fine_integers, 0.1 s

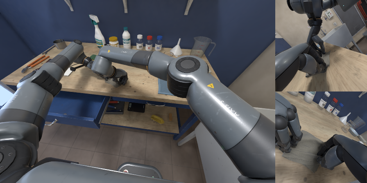R 579 192 170, 3 4 -100, 87 -49 1, 0, tips 17 42 121, 24 57 124, 6 57 123, -13 54 121. L 604 294 172, -8 -46 -88, 16 87 -47, 0, tips 15 -44 123, 24 -51 125, 6 -52 124, -13 -47 121. Camera 125 10 627, 65 9 -76, 14 -99 0
57855,19166,17023,-26937,-15719,-750,0,1684,4153,12117,2443,5716,12360,560,5666,12299,-1318,5387,12108,60373,29360,17187,-2749,-29952,7454,0,1544,-4418,12287,2382,-5113,12514,560,-5162,12449,-1258,-4723,12080

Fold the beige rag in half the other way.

57874,19168,16597,-26940,-15722,-672,0,1815,4719,11918,2452,5216,12197,560,5691,12261,-1343,5468,12111,60494,29638,16934,-2716,-29946,7394,0,1808,-5435,11894,2292,-4107,12163,560,-4800,12284,-1285,-4712,12079
